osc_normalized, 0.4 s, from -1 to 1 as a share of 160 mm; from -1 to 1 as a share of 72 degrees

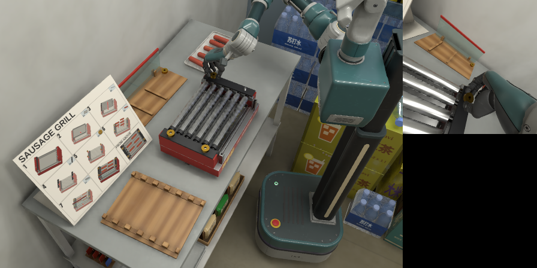R 476 -158 132, 0 1 -100, 90 -43 0, 19, tips 13 30 124, 22 63 125, 4 66 125, -13 59 122, -28 62 109. Base. Camera 382 955 1196, 8 -61 -79, -99 -13 1

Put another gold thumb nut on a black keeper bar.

[0.013, -0.007, 0.002, 0.005, -0.005, -0.650, 0.91, 0.000, 0.000, 0.000, 0.000, 0.000, 0.000, 0.000, 0.000, 0.000, 0.000, 0.000, 0.000, 0.000, 0.000, 0.000, 0.000, 0.000, 0.000]
